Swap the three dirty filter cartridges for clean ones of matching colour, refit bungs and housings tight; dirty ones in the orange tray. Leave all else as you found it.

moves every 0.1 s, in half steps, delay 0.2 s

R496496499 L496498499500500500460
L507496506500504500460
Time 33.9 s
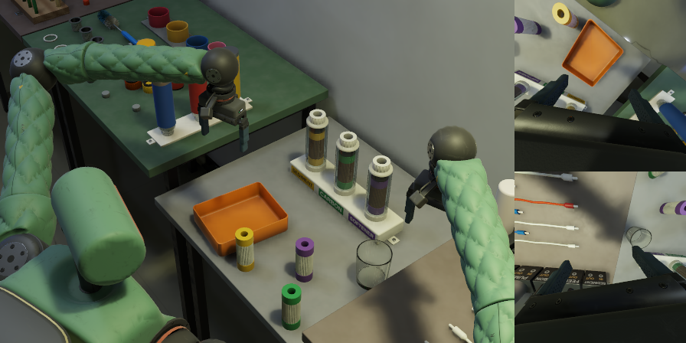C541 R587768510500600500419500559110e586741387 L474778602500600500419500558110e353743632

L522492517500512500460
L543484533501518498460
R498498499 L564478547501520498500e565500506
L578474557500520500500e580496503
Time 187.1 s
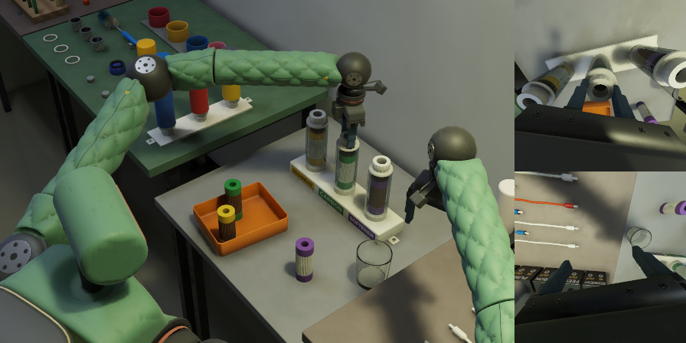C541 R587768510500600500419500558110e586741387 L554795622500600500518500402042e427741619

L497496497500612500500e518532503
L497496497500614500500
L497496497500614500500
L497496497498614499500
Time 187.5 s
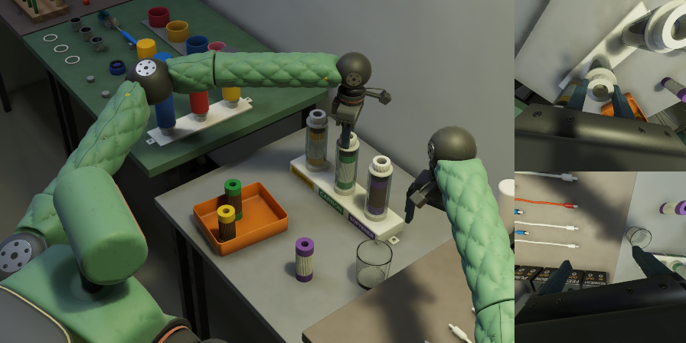C541 R587768510500600500419500558110e585741387 L554795622500600500466500406042e427744620

L497496497498616499500e518528501
L497496495498616499500
L497496495498616499500
L497496495498612499500
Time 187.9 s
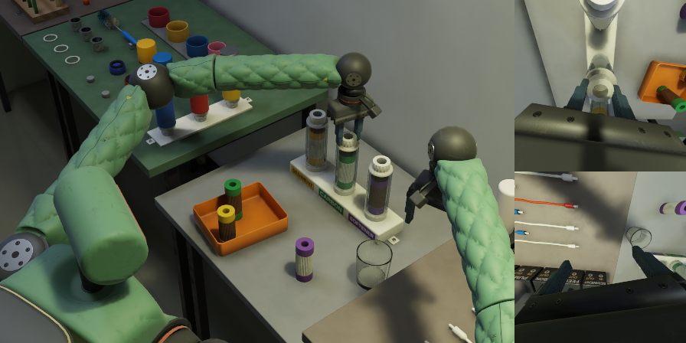C541 R587768510500600500419500558110e585741386 L554795622500600501404500471042e427749622

L497496497498600499500
L497496497498580499500
L497496497498560499500
L497496497498542499500
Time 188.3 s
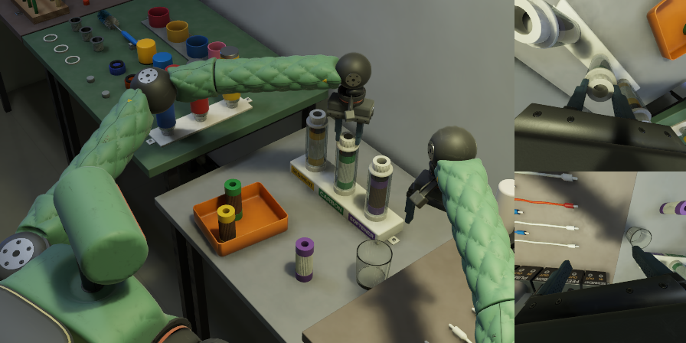C541 R587768510500600500419500558110e585741386 L554795622500600501410500543042e427753623

L497496497500526500500
hold
hold
hold
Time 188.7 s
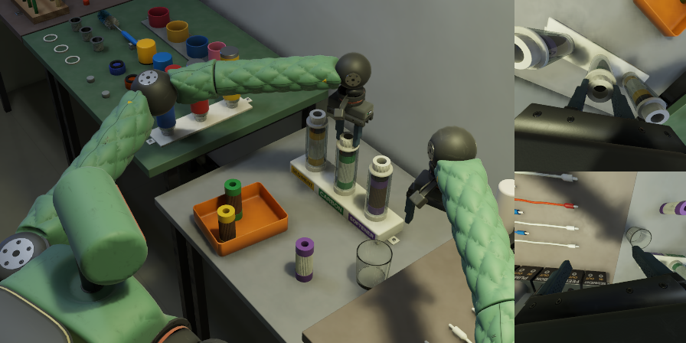C541 R587768510500600500419500558110e585741386 L554795622500600500422500563041e427754624

L498496499500506500520
hold
hold
hold
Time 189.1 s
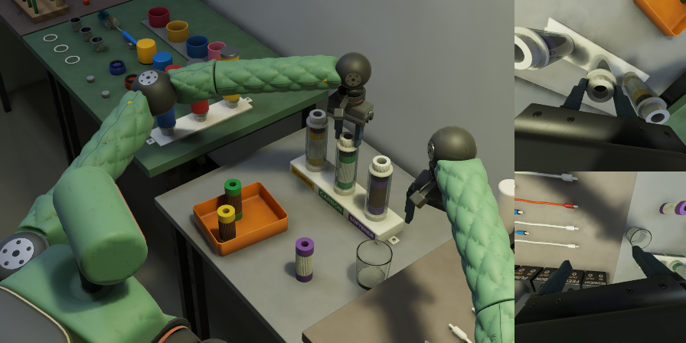C541 R587768510500600500419500558110e585741387 L554795622500600500423500564059e428755624

L496492499e515498492
L496482499
L497466497500506500500
L500456494500516500500
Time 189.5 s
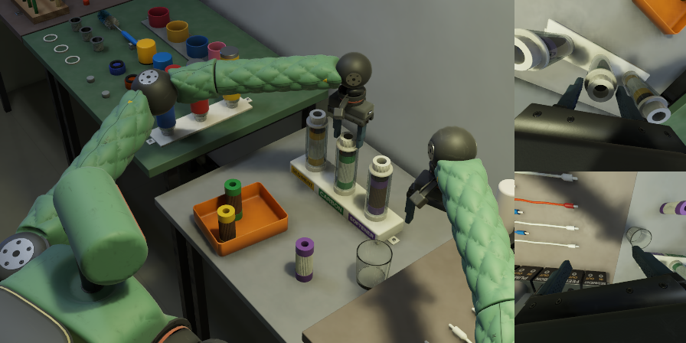C541 R587768510500600500419500558110e585741387 L554794622500600500424500565060e428754623

L509452484500526500500
L522454467500532500500
L532460453500536500500
L536468444500536500500
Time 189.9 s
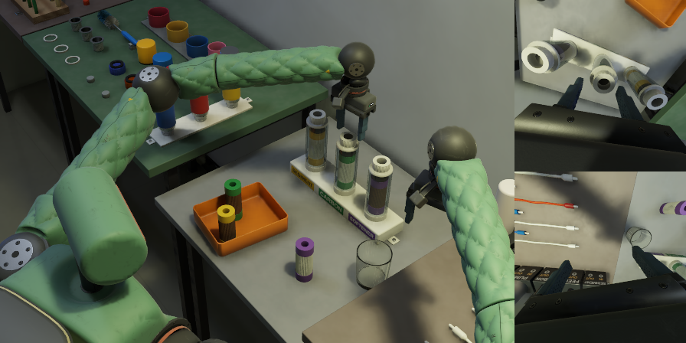C541 R587768510500600500419500558110e585741387 L556786619500600500434500575060e429750621

L540476438501536498500
L540484438501536498500
L536496444500536500500
L533510449500536500500
